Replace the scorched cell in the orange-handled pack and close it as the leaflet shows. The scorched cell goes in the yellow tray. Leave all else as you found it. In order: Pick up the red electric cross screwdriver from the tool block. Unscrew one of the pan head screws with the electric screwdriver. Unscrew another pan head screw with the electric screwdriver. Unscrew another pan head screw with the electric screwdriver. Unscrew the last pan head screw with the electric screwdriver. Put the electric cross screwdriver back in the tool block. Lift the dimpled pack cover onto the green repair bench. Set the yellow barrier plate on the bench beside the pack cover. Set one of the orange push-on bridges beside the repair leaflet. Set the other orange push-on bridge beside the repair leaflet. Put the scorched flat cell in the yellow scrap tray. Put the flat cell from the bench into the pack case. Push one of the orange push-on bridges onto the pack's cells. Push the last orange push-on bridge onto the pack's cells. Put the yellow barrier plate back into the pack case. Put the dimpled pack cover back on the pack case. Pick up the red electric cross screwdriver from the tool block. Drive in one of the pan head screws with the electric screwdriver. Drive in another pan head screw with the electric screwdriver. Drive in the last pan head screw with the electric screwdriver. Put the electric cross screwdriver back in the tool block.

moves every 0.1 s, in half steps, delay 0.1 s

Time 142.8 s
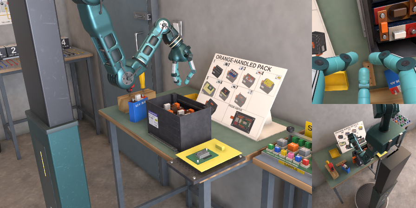C521 R519606599500600499401500512025t500479652i517510652m482510652e460588568

R502500513
hold
R501500498
B499500499
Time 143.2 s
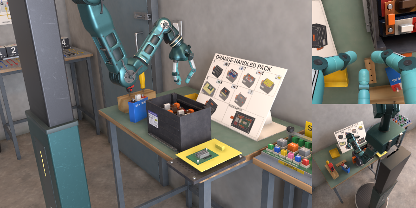C521 R520606601500600500401500511027t500478653i519511652m481511653e461587569

B493500492
B481500480
B466501464
R493494491 B453502451
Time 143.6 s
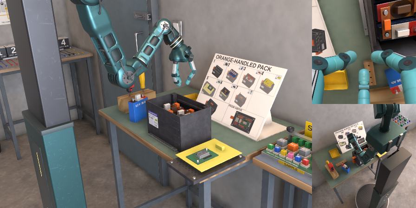C521 R519607595500600500401500515027t500478653i519511652m481511653e459587566

B443503441
B437504436
R496500499 B436504433
R501502503 B438504436
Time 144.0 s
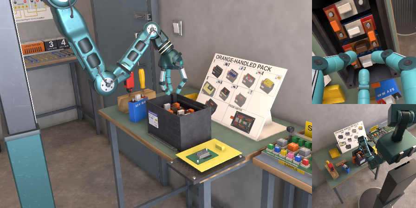C521 R505606564500600500405500531027t500478653i519511652m481511653e444587548

B444503443
B453502453
B465501465
R505502504 B479501478
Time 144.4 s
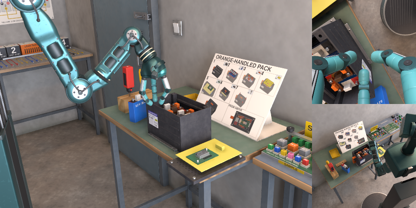C521 R489606540501600500411500546027t500478653i519511652m481511653e425587533

hold
R508504507
hold
hold
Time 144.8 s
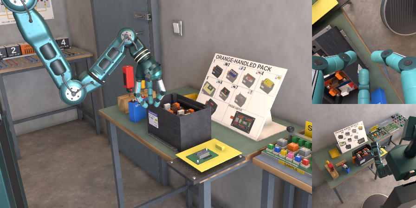C521 R487606537500600500412500548027t500478653i519511652m481511653e420587530

hold
hold
hold
hold
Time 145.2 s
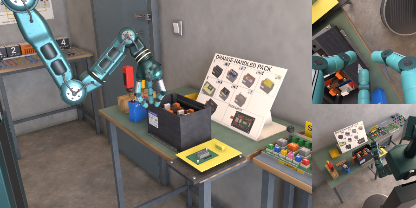C521 R487606537501600500412500548027t500478653i519511652m481511653e420587530

hold
R517500525501500498500
R529498550
R540498573503500497500
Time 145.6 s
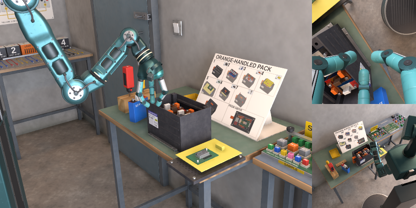C521 R489606540501600500412501548027t500478653i519511652m481511653e421587531

R549500585503498497500
R553502590
R553502590501498498500
R551502590501498496500
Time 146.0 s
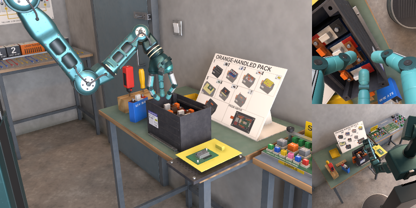C521 R501607560502600501412501547027t500478653i519511652m481511653e432581541

R550502589
R548508587503498497500
R548514582
R534528560503500497500
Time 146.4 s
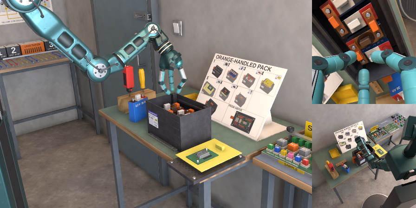C521 R510608576504600502411502546027t500478653i519511652m481511653e438574549

R520534534504500495500
R508526513
R501510503
hold
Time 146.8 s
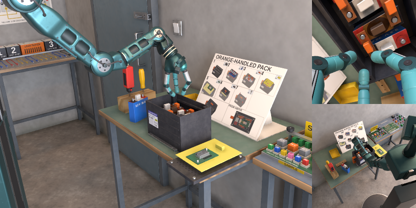C521 R514613583505600504411503546027t500478653i519511652m481511653e441571553

hold
R498520499
R497538497
R497546497
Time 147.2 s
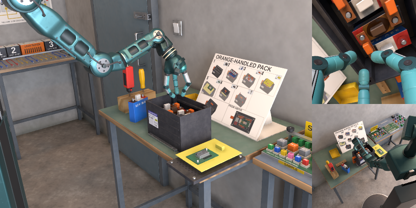C521 R513617583506600504411503546027t500478653i519511652m481511653e440572552

R499542497
R498538499
R498530499
R500516500
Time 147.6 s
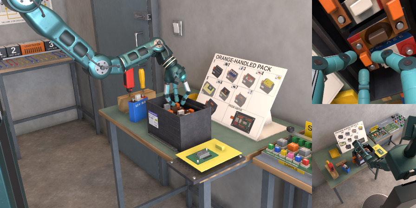C521 R513625582506600504411503546027t500478653i519511652m481511653e439573552

hold
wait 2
R502500501t500505500i496498500m505497500
R503500503
Rt500505500i496498500
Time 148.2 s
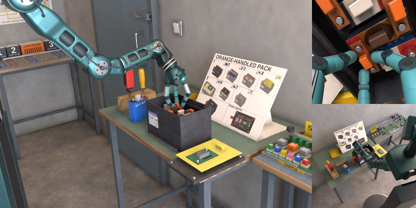C521 R513626582506600504411503546026t500479653i519511652m481511653e439573552

R503498503t500505500i499500500m505497500
R503500503t500505500m501499500
R505500504t500505499
Rt500506497i489494495m508495495
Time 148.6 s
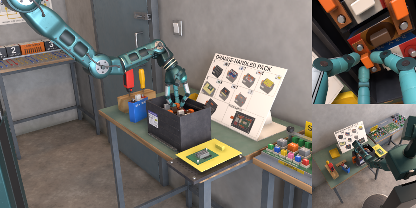C521 R514625583506600504411503546017t500486653i518511653m486508653e440572552

R503502503t500516490i473485483m523487484
R503502503t500526482i462478470m534481471
Rt500526481i461477467m532482471
Rt500523483
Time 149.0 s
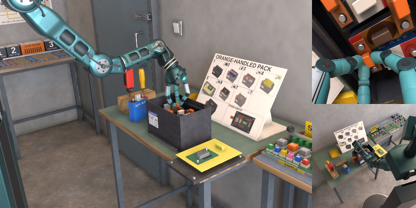C521 R514625583505600504411503546008t500492649i518510653m493504649e440571553

Rm529483473
R502500501
hold
R502492501t500520486i462478470m527485476
R502486501t500515490i468481478m521488483
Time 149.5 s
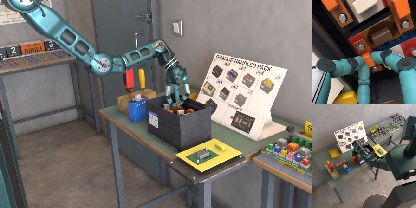C521 R514625583504600503411503546007t500493649i518510653m494504649e441571553

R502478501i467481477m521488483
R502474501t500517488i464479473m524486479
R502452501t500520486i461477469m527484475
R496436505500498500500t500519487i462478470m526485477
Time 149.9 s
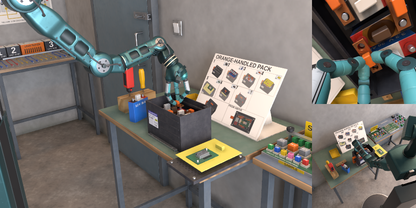C521 R514621583506600504411503546006t500494648i518511653m494503649e441571553

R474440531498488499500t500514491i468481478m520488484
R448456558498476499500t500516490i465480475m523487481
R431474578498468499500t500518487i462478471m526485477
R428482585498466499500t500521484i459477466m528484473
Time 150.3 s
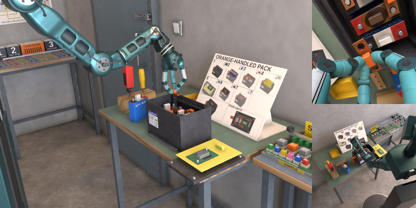C521 R510610589506600504408504539006t500494648i518511653m494503649e439571556

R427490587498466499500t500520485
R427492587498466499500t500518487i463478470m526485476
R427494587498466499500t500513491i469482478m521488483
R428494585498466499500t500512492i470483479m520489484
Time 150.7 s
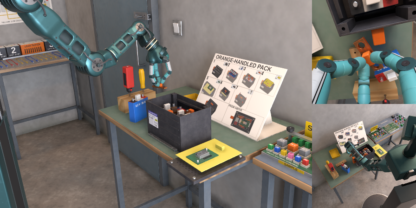C521 R493608609506600503401506512005t500494648i517510653m494503649e429572563

R428494585498466499500t500514491i468482478m521488483
R429496583498468499500t500516489i465480474m524486479
R439496572500472500500t500519486i462478469m527484475
R454498554500478500500t500514490i467481476m522487481
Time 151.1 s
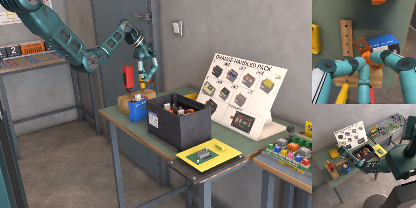C521 R480607625506600503401507491005t500494648i517510653m494503649e425571569

R478498528t500514491i468482478m521488483
Rt500512492i470483479m520489484
R501498498
hold
